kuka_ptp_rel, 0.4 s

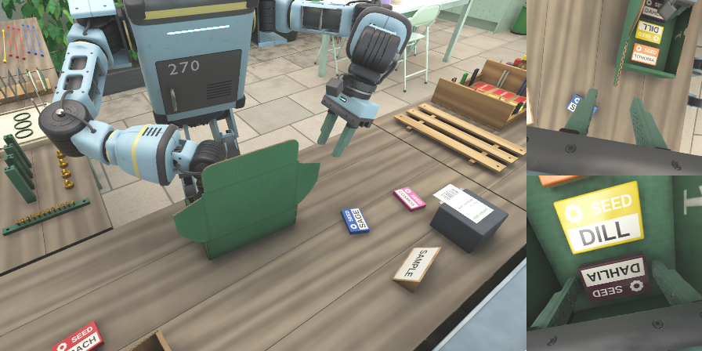R joints 92 22 -87 83 71 -83 -33, 524 -97 19, 1 -1 -100, 100 8 1, 92. L joints 115 36 -86 79 105 -81 -42, 586 166 236, 3 -34 -94, -100 -9 0, 44. Torso joints 445. Base. Camera 1037 -188 634, -69 29 -66, 39 92 0

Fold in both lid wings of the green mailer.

R: PTP_REL {A1 7.10, A2 5.40, A3 6.05, A4 7.80, A5 8.20, A6 -7.22, A7 0.63}
R: GRIP(83.8)
L: PTP_REL {A1 0.06, A2 -0.06, A3 0.00, A4 -0.02, A5 -0.01, A6 -0.03, A7 0.05}
